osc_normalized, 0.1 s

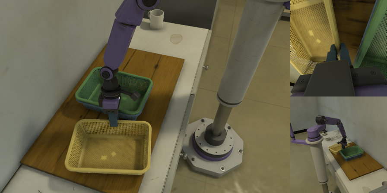R 550 -37 89, 11 21 -97, -48 -85 -24, 13. Camera 680 499 833, -29 -60 -75, -89 45 -1

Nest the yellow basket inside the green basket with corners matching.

[0.000, 0.000, 0.078, 0.000, 0.000, 0.000, 0.82]
